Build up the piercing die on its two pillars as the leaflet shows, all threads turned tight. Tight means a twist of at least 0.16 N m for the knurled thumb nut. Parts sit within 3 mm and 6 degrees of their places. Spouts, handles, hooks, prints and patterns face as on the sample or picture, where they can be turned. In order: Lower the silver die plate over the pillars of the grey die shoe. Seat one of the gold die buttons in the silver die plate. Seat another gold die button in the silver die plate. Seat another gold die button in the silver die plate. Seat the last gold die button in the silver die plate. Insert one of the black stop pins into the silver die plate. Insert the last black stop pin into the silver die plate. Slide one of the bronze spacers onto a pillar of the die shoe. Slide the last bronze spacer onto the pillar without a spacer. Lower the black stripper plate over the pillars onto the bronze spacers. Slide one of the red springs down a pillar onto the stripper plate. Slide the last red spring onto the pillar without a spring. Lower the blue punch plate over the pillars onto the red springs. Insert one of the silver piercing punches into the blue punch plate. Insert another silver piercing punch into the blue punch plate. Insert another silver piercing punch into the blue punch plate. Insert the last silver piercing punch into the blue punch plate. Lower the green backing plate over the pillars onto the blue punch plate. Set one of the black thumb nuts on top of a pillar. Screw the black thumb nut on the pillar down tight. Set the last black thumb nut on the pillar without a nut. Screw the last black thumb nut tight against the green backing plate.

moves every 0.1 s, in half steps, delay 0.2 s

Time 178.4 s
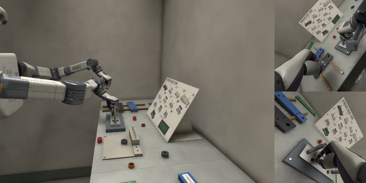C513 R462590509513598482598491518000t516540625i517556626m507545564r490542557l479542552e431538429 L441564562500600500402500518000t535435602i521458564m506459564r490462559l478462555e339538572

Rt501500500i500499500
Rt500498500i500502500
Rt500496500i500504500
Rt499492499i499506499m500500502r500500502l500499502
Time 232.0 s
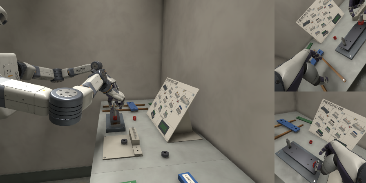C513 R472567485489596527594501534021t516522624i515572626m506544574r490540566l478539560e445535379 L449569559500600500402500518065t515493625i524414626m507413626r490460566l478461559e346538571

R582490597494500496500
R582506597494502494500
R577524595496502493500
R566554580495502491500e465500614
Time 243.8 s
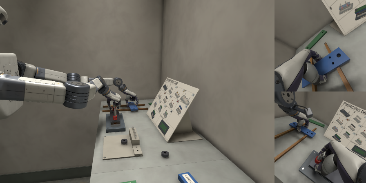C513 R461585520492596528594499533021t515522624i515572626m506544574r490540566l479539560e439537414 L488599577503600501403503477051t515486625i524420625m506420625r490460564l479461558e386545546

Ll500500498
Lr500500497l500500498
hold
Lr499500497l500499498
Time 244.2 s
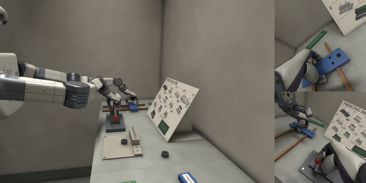C513 R461585520492596528594499533021t515522624i515572626m506544574r490540566l479539560e439537414 L488599577503600501403503477050t515486625i524421625m507421626r491460560l479461554e386545546

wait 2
L500492500r500499499l500499499
L500482500
L500472500
L500460500t503465490m499519494r500499499l500499499
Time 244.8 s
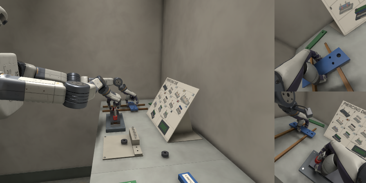C513 R461585520492596528594499533021t515522624i515572626m506544574r490540566l479539560e439537414 L488598577503600501403503477050t515486625i524421626m507421626r490460557l478459552e386545546

L499446498e493476517
L499436498
L499450498r500498499
L499472498
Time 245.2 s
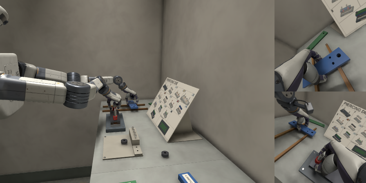C513 R461585520491596528594499533021t515522624i515572626m506544574r490540566l479539560e439537414 L488593577503600500403503477050t516486625i523421626m506421626r490459556l478458551e384542549

hold
hold
hold
hold
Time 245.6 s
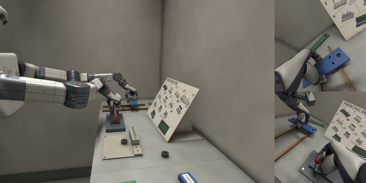C513 R462585520491596528594499533021t515522624i515572626m506544574r490540566l479539560e439537414 L488589577503600500403503477050t516486625i523421626m506421626r490457556l478458551e384541549

L499488498
L499488496
hold
hold
L497490499
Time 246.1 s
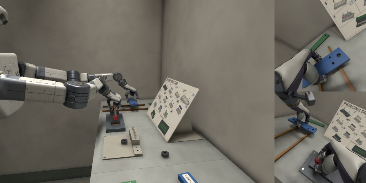C513 R461585520491596528594499533021t515522624i515572626m506544574r490540566l479539560e439537414 L488589577503600500403503477050t516486625i523421626m506421626r490457556l478458551e384541549

hold
hold
R501476483 L494468481
R503452463497500499500 L488446462500502500500
R506432433493502498500 L481420441
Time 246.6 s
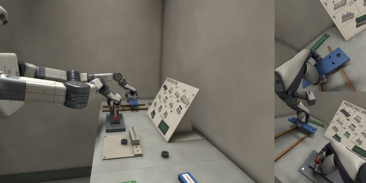C513 R461584519491596528594499533021t515522624i515572626m506544574r490540566l479539560e439537414 L488588576503600500403503477050t516486625i523421626m506421626r490457556l478458551e384541550

R505430412491502497500e528454432 L475408428500504500500
R509436396489504497500e527456415 L474408418t501465490
R512446387489504497500e524460410 L471416411500504500500
R511462383489504497500e517474404 L468436401
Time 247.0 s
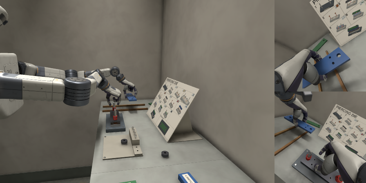C513 R463572505494597523595499531021t515522624i515572626m506544574r490540566l479539560e444530402 L484574564503600501402503479050t516486625i523421626m506421626r490457556l478458551e377539556

R511478379487502498500e512478406 L466454393500504500500
R511488377487502498500e505486399 L466472387
R512496376487502498500e500488401 L466484387
R511500379489502497500e494488397 L464490388498502501500
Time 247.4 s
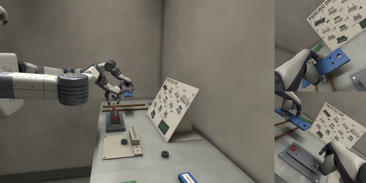C513 R465567482496599516596499530021t515522624i515572626m506544574r490540566l479539560e447525383 L478565545503600501402504481050t515486624i523421626m506421626r490457556l478458551e374538558

R511504379489502497500 L463492386498504501500
R511508379489504497500 L463492386
R511514379489504497500 L465492385500504500500
R512524381489504497500 L466492387
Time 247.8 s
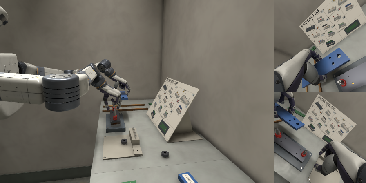C513 R468568457498600508596500527021t515522624i515572626m506544574r490540566l479539560e445524364 L471565522503600500402503482050t515486624i523421626m506421626r490457556l478458551e375541557

R512528387489502497500e467500410 L467494393e526504477
R508528407489502497500 L472496414500502500500e523502480
R506522429 L478502440e518502484
R502514460496502499500 L488510468e508508491
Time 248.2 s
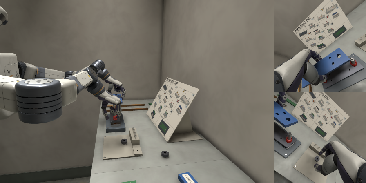C513 R470573436500600501597500526021t515522624i515572626m506544574r490540566l479539560e439525347 L465565503504600501401504484050t515486624i523421626m506421626r490457556l478458551e379542553

L494516487e501508496
L499510496t503465490e499506498
L498502501e498502501
Le502498499
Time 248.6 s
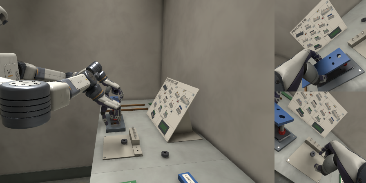C513 R471574433500600500597500525021t515522624i515572626m506544574r490540566l479539560e437525343 L464569500503600500401503484050t515486624i523421626m506421626r490457556l478458551e380544552

hold
hold
hold
hold
R497498499 L498494501
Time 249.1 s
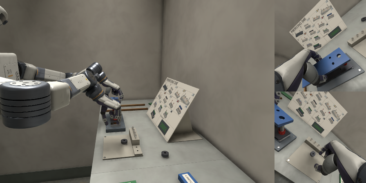C513 R471574433500600500597500525021t515522624i515572626m506544574r490540566l479539560e437525343 L464569500503600500401503484050t515486624i523421626m506421626r490457556l478458551e380544552

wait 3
Lt504465491
L499496498500498500500
L499500498
L499504498500498500500
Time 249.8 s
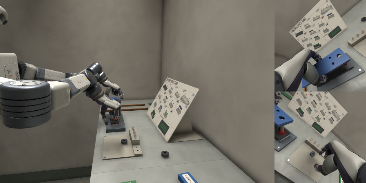C513 R471574433500600500597500525021t515522624i515572626m506544574r490540566l479539560e437525343 L464569501503600500401503484050t515486624i523421626m506421626r490457556l478458551e380545552

L499504498
L497504499
L497506499
L498506501
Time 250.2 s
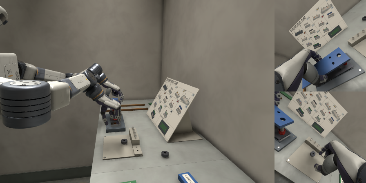C513 R471574433500600500597500525021t515522624i515572626m506544574r490540566l479539560e437525343 L464571500503600500402503483050t516486624i523421626m506421626r490457556l478458551e380546551

L500506500
L500502500
L499500498
L497496499
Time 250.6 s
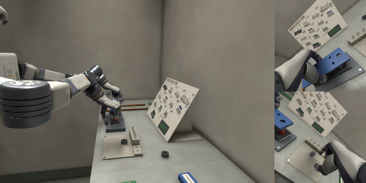C513 R471574433500600500597500525021t515522624i515572626m506544574r490540566l479539560e437525343 L464574501503600500402503483050t516486624i523421626m506422626r490457556l478458551e379547551

L495496497
L496498499
L497500499
hold
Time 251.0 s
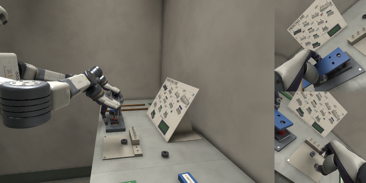C513 R471574433500600500597500525021t515522624i515572626m506544574r490540566l479539560e437525343 L464574500503600500402503483050t516486624i523421626m506421626r490457556l478458551e379547551

L500496500
Lt502464491
hold
hold
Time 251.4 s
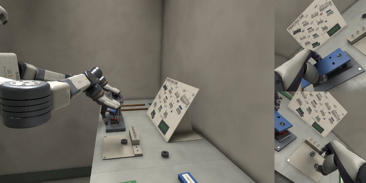C513 R471574433500600500597500525021t515522624i515572626m506544574r490540566l479539560e437525343 L464575501503600500402503483050t515486624i523421626m506422626r490457556l478458551e379548551

L497498499497498499500
L497504499
L497516499497500499500
L498520501
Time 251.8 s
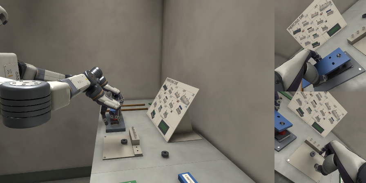C513 R471574433500600500597500525021t515522624i515572626m506544574r490540566l479539560e437525343 L464576500504600499402503482050t515486625i523422626m506422626r490457556l478458551e378548551

L498520501
L500510500
L499502498
hold
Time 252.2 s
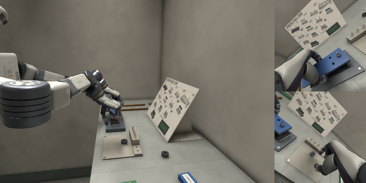C513 R471574433500600500597500525021t515522624i515572626m506544574r490540566l479539560e437525343 L464580501504600499402504483050t515486625i523422626m506422626r490457556l478458551e377551551

L497494499
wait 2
L498498501t501481497i500509499m500509498
Lt500499500i500501500m500501500
Lt500502500i500498500m500498500
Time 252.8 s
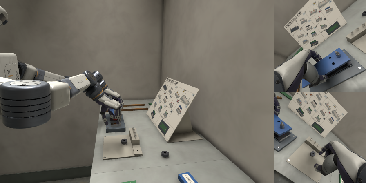C513 R471574433500600500597500525021t515522624i515572626m506544574r490540566l479539560e437525343 L464581500504600499402504483050t515487625i524422626m506421626r490457556l478458551e377551551

Lt500504500i499496500m500496500
L499500498t500509499i500490499m500491499r500501502l500501501
Lt500507500i500492500r500503503l501502505
Lt500502500i500497500m500497500r500502506l500501503
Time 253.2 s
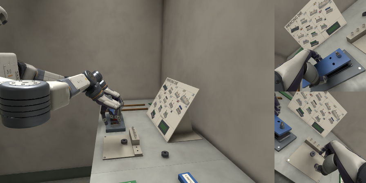C513 R470574433500600500597500525021t515522624i515572626m506544574r490540566l479539560e437525343 L464581501504600499402504483058t515491625i523418626m507418626r490457556l478458551e377551551

Lt500498500m500501500r500501504l501501505
Li500502500l501501504
Lt500498500r500500502
Lr500500502l500501502
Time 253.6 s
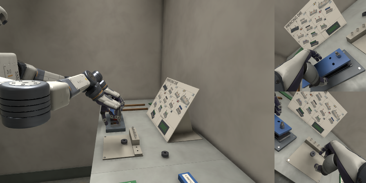C513 R470574433500600500597500525021t515522624i515572626m506544574r490540566l479539560e437525343 L464581500504600499402504482066t515494624i523413626m507413625r490459562l479460557e377551551

Lr500500502
Lr500500502l500500501
Lr500500502
Lr500500502
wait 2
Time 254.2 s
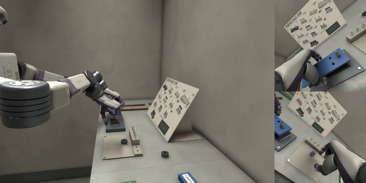C513 R470574433500600500597500525021t515522624i515572626m506544574r490540566l479539560e437525343 L464581500504600499402504483065t515493624i523414626m507414625r490460566l479461559e377551551

hold
R516506516499502498500t500504501i500494500 L498472507
R536512534501504497500 L494446519500502500500e499470515
R556518556501506497500t500505500i500494500 L482442554500508500500e471462539
R567520564501506497500i500497499 L468462590501514502500
R571522571501508496500t500507498i500493498m500500499r500501499l500500499 L457478615501518502500
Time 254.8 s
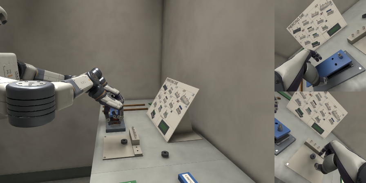C513 R476576438501600501597499523015t515526625i515567626m506544574r490540566l479539560e439526349 L463574504504600499401504484065t515493624i523414626m507414625r490460566l479461559e376547554

R571522571500508494500t500502499i500497499m500499500r500501500 L454480618501520502500
R563522559501508496500t500505499i500495499m500500499r500500499l500500499e518512576 L456482617501520502500
R550520545501506496500t501507499i501493499m500500497r500500497l501500497e513506559 L457480615501520502500
R532522527m500500497 L456480617501520502500
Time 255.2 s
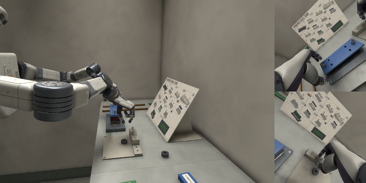C513 R491581452503600500598497518006t515531623i516561624m506543573r490540565l479539559e444529364 L454569528502600499400502498065t515493624i523414626m507414625r490460566l479461559e359542565

R513522513t500496501i499506501m500500502r500500502l500500502 L453482616501520504500
R503516503m500500502r500500502l500500502 L456480617501518504500
Rm500500502r500500502 L459482612501518502500
Rm500500501r500500501l500500501 L465484593501516502500e454476513
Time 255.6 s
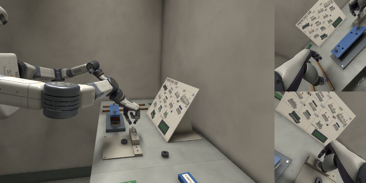C513 R493584454505600501598495517007t515531624i515562625m506543573r490540565l479539559e445531369 L446566548501600500400501509065t515493624i523414626m507414625r490460566l479461559e345537571

L471490572501512502500
L484494541
L493498517
L501500502500502500500
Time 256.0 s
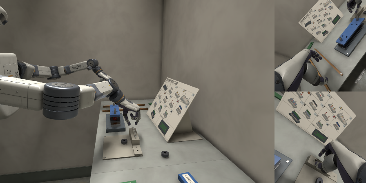C513 R493584455505600501598495517010t515529624i515565625m506543574r490540566l478539560e445531369 L441564562500600500402500517065t515493624i523414626m507414625r490460566l479461559e338534573

hold
hold
hold
R500508500
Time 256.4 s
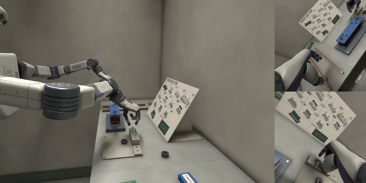C513 R493584454505600501598495517010t515529624i515565625m506543574r490540566l478539560e445531369 L441564563500600500402500518065t515493624i523414626m507414625r490460566l479461559e338534573

R501516502
R501524502
R501524502t500504500i500497500
R500518500
R500510500i500497500
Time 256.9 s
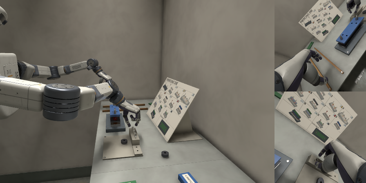C513 R494587455505600501598495517010t515529624i515565625m506543574r490540566l478539560e445533369 L441564563500600500402500518065t515493624i523414626m507414625r490460566l479461559e338534573

Ri500499500
Rt500505499i501495499m500500498r500500498l501500498
R500502500t500501500i500499500m499500500r500500499l501500500
Rt500504499i500496499m500500498r500500498l500500499
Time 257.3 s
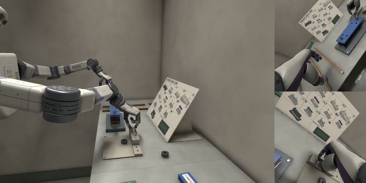C513 R494589455505600501598495517005t515533624i515562625m506543574r490540566l478539560e445533369 L441564563500600500402500518065t515493624i523414626m507414625r490460566l479461559e338534573

Rt500498501i500498501m500500501r500500501l500500501
hold
Rt500502500i500500499
Rt500510498i501494498m500500497r500500498l500500498
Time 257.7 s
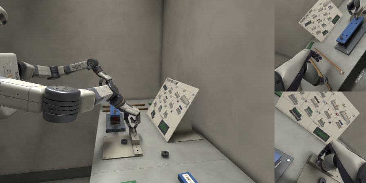C513 R494589455505600501598495517003t515533625i516559626m506543574r490540566l479539559e445533370 L441564563500600500402500518065t515493624i523414626m507414625r490460566l479461559e338534573

Ri501494498r500500497l501500497
Rt500507498m500500497r500500497
Rt501506498i501493498m500500497r500500497l501501497
Rm500500497r500500497
